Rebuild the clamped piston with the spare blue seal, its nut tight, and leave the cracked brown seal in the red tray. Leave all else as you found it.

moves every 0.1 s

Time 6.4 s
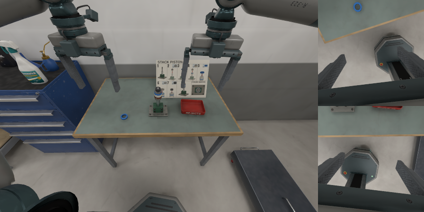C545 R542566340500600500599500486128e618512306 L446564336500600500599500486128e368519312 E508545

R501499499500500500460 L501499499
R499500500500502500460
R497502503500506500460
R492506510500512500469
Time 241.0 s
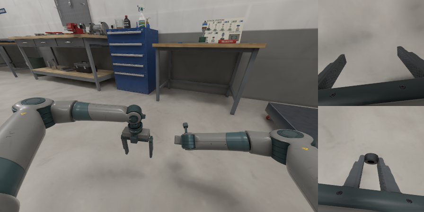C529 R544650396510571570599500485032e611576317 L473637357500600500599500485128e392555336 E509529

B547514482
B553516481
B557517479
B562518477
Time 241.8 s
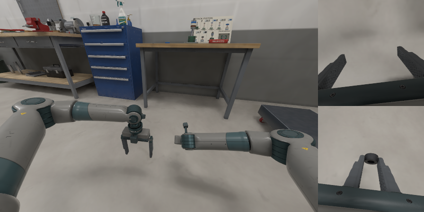C529 R544650396510571570599500485032e611576317 L473637357500600500599500485128e392554336 E509529

B573521473
B574521473
B574522473
B573522473
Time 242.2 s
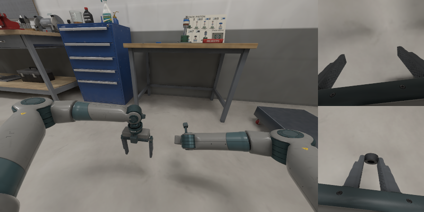C529 R544650396510571570599500485032e611576317 L473637357500600500599500485128e392554336 E509529

B571521473
B569520474
B567519475
B563518477
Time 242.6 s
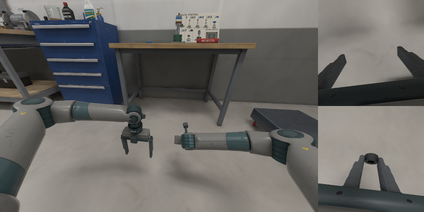C529 R544650396510571570599500485032e611576317 L473637357500600500599500485128e392554336 E509529

B559517479
B554516480
B549515481
B544513484
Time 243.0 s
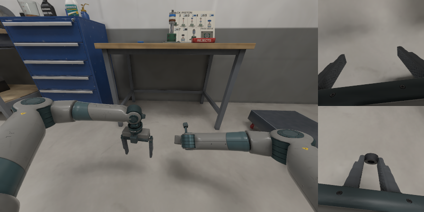C529 R544650396510571570599500485032e611576317 L473637357500600500599500485128e392554335 E509529

B538512486
B532510488
B525508490
B519505494
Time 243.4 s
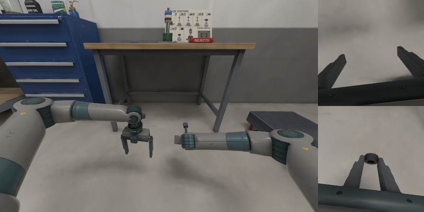C529 R544650396510571570599500485032e611576317 L473637357500600500599500485128e392554335 E509529

B512503496
hold
hold
hold
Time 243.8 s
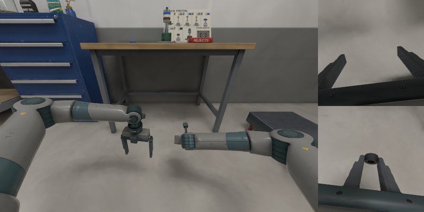C529 R544650396510571570599500485032e611576317 L473637357500600500599500485128e392554336 E509529

L500499500
R500497500 L500497500
R500492500e499494500 L500493500e501495501
R500487500e499489500 L500488500e502489500
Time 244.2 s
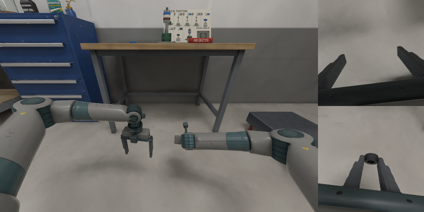C529 R544650396510571570599500485032e611576317 L473637357500600500599500485128e392555336 E509529

R500483500e499484500 L500483500e501484501
R500481499e499482500 L500480499e501482501
R500476499e500478500 L500476499e501478500
R500471499e500475500 L500472499e501475500
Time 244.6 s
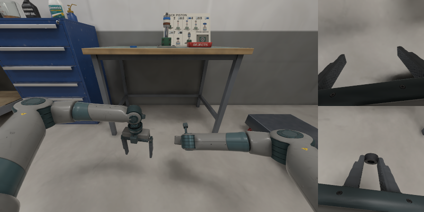C529 R544650396510571570599500485032e611577317 L473637357500600500599500485128e392556336 E509529

R500468500e500472500 L500469500e501473500
R500464500e500469500 L500464500e501470500
R500465500e500469500 L500466500e501470500
R500466500e500470500 L500466500e501470500
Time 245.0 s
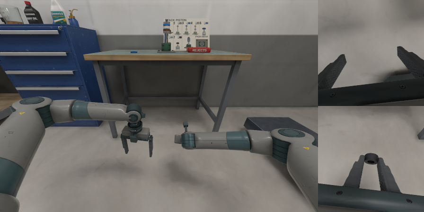C529 R544648396510571570599500485032e611576317 L473636357500600500599500485128e392555335 E509529

R500469500e500472500 L500469499e501472501
R500470500e499472500 L501470500e501472501
R500470499e500472500 L501470499e501472501
R500471499e499473500 L501472500e501473501
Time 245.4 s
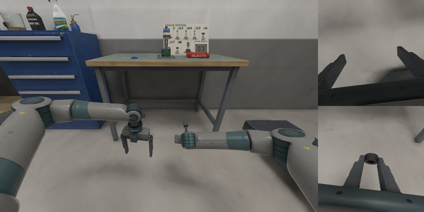C529 R544648396510571570599500485032e611576317 L473635357500600500599500485128e392555335 E509529

R500469499e500472500 L500470499e501472500
R500472500e499474500 L500472500e501474500
R500472500e499473500 L500471499e501473500
R500472500e499473500 L500471500e501473501
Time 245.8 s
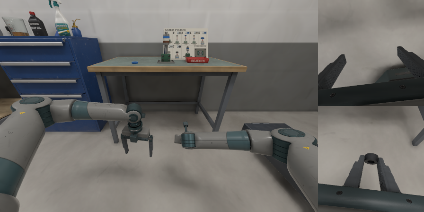C529 R544648396510571570599500485032e611576317 L473635357500600500599500485128e392555335 E509529

R500469499e500472500 L500470500e501472500
R500471499e500474500 L500472500e501474500
R500473499e500476500 L500473499e501476500
R500476500e499478500 L500476499e501478501
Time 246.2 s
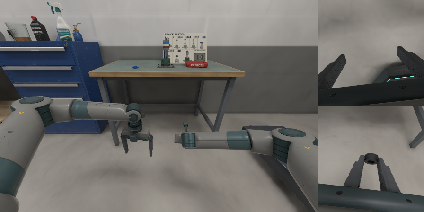C529 R544648396510571570599500485032e611575317 L473635357500600500599500485128e392554335 E509529

R500473500e499475500 L500473499e501476501
R500471500e499473500 L500471499e501473501
R500470500e499472500 L500470500e501472501
R501470499e500472500 L500470499e501472501
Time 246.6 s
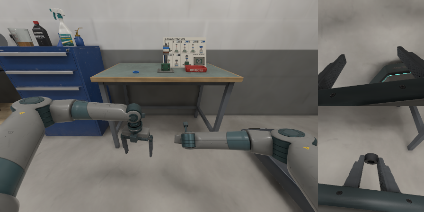C529 R544648396510571570599500485032e611576317 L473635357500600500599500485128e392555335 E509529

R500470499e500472500 L500470500e501472501
R500469499e500471500 L500470499e501472501
R500468500e499471500 L500469500e501471501
R500469500e499471500 L500470499e501472501
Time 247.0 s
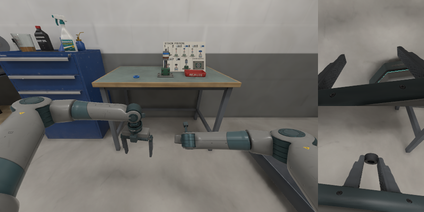C529 R544648396510571570599500485032e611576317 L473635357500600500599500485128e392555335 E509529

R500470500e499472500 L500470499e501472501
R500469499e499471500 L501469499e501471501
R500470499e500472500 L501470500e502471501
R500470499e500473500 L501471500e502473501
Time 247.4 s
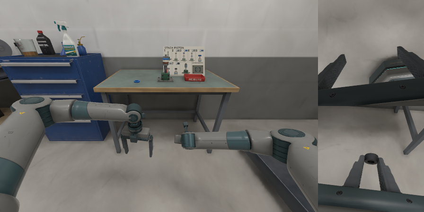C529 R544648396510571570599500485032e611576317 L473635357500600500599500485128e392555335 E509529

R501471499e500474500 L500472500e501474501
R500471499e500473500 L500471499e501474500
R500473499e499475500 L500473499e501475500
R500473499e499475500 L500473499e501475501
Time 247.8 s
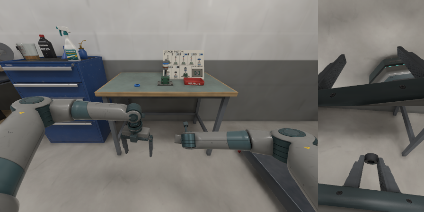C529 R544648395510571570599500485032e611576317 L473635357500600500599500485128e392555335 E509529

R500472500e499474500 L500472499e501474501
R500470500e499472500 L500471499e501472501
R500471499e499472500 L500471499e501472501
R500474499e499474500 L500474499e502474501
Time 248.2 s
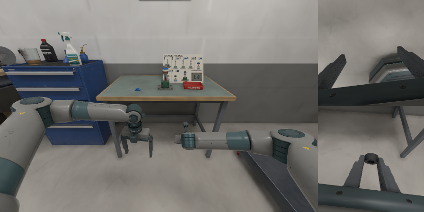C529 R544649395510571570599500485032e611576316 L473636357500600500599500485128e392555335 E509529

R501478499e499478500 L500478500e502478501
R501482500e499483500 L500482500e502483501
R500486499e499488500 L500487499e501488500
R500490499 L500491499
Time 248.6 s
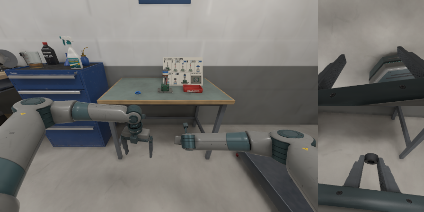C529 R544650395510571570599500485032e611576316 L473637357500600500599500485128e392555335 E509529

R500494499
L500497499
hold
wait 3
R500497499 L501497499
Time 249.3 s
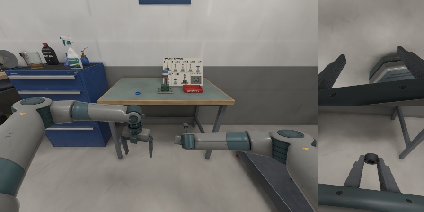C529 R544650395510571570599500485032e611576316 L473637357500600500599500485128e392554335 E509529

R500493499e499495500 L501493499e502495501
R500488499e499490500 L501488499e502490501
R500482499e499483500 L500482499e501484501
R500477499e499479501 L500478499e501479501
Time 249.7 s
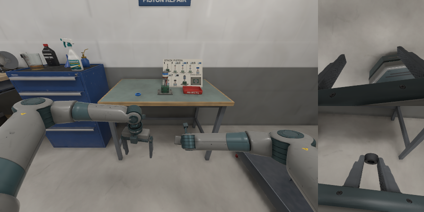C529 R544650395510571570599500485032e611577316 L473637357500600500599500485128e392556335 E509529

R500472499e500475501 L500472500e500476501
R500468499e500473501 L500469499e501474500
R501471500e500475500 L500471499e501476500
R500471500e499475500 L500472499e501475501
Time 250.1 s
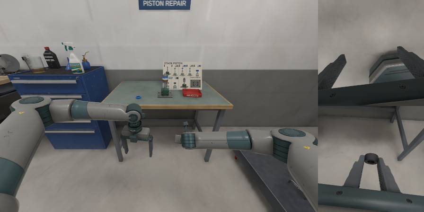C529 R544648395510571570599500485032e611575316 L473635357500600500599500485128e392554335 E509529

R500472500e499474500 L500471499e502474501
R500470499e499472500 L501470500e502472501
R500469499e499471500 L501469499e502471501
R500469499e499471500 L500470499e502471501
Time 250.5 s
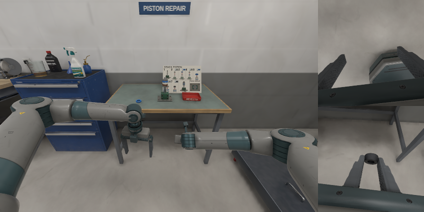C529 R544648395510571570599500485032e611576316 L473636357500600500599500485128e392555335 E509529

R501469499e499471500 L500470499e501471501
R500469499e499471500 L500469499e501472501
R500469499e499471500 L500469499e501472501
R500469499e499471500 L500469499e501472501
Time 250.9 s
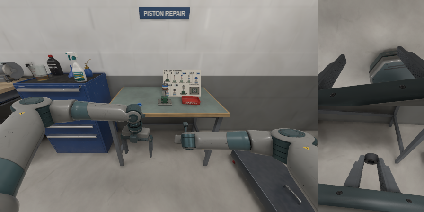C529 R544648395510571570599500485032e611576316 L473636356500600500599500485128e392555335 E509529

R500469499e499472500 L500470499e502471501
R500468499e500471500 L500468499e502471501
R501468499e500471500 L501468499e502471501
R501469499e499471500 L501469499e502472501
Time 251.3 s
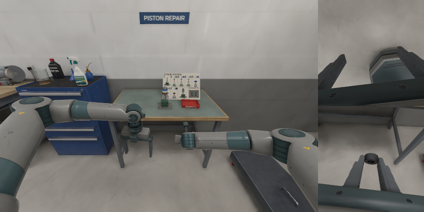C529 R544648395510571570599500485032e611576316 L473635356500600500599500485128e392555335 E509529

R501471499e499472500 L501471499e502473501
R500471499e499472501 L500471499e501472501
R500473499e499475501 L500474499e501475501
R500475499e499478500 L500476499e501478501
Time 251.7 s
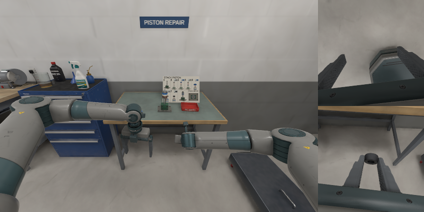C529 R544648395510571570599500485032e611575316 L473635356500600500599500485128e392554335 E509529

R500474499e499477500 L500474499e502477501
R500472499e499474500 L500472499e502474501
R500470499e499472500 L500470499e502472501
R500472499e499473500 L500473499e502473501
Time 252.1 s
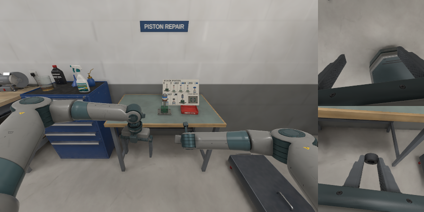C529 R544648395510571570599500485032e611576316 L473636356500600500599500485128e392555335 E509529

R500477499e498477500 L501477499e502476501
R500483499e498483500 L501483499e502483500
R500489499 L501489499e501491501
Le502496501
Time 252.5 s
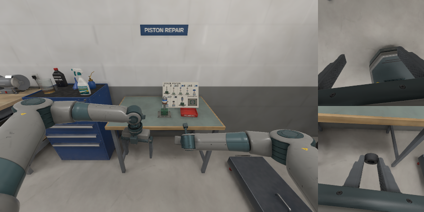C529 R544650395510571570599500485032e611576316 L473637356500600500599500485128e392555335 E509529

L500497499
hold
hold
hold
hold
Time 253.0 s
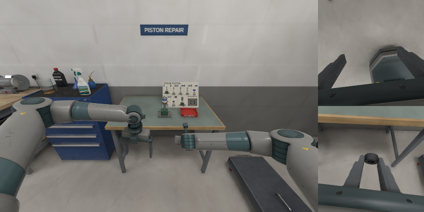C529 R544650395510571570599500485032e611576316 L473637356500600500599500485128e392554335 E509529

E500501
E500515
E499539
E498562
E498566
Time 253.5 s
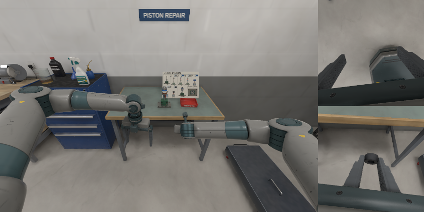C536 R543647396510571570599500485032e611573317 L473634357500600500599500485128e392552335 E508535

E499549
hold
hold
hold
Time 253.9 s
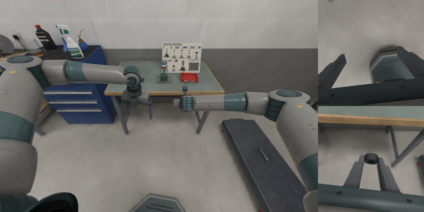C545 R543644398510571570599500486032e611570319 L472631359500600500599500485128e391548337 E508545

hold
hold
hold
R502498496497503501500 L500494500500500500460
R503497494494507501500 L499488502500500500460
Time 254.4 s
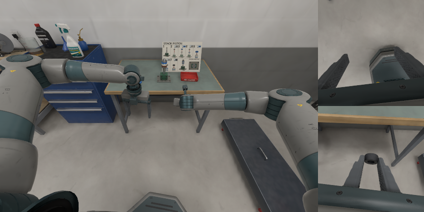C545 R543644397511572569599501484032e611570319 L472630359500600500599500485098e391548337 E508545

R505494490489511502500 L498479504500500500460
R506493488486515503500 L497473505500500500484
R507492486483517505500 L497469506
R506493485483518506500 L497468506
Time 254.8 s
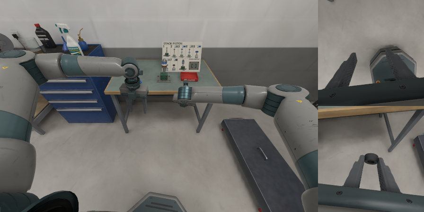C545 R545642394518582554595501468032e608566321 L471622361500600500599500485072e391545336 E508545

R507493485483518507500 L498468507
R507492485484518507500 L498468507
R507492486484519508500 L497468506
R507492486484519509500 L497468506e503483499
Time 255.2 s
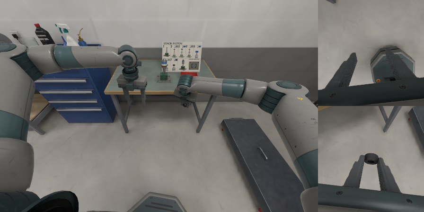C545 R547640389520592533586501448032e606564322 L470612363500600500599500485072e390540335 E508545

R506493486485518510500 L497468506
R507492486486518511500 L498468507
R507493485487518512500 L498468506
R508492486487518512500 L498468506
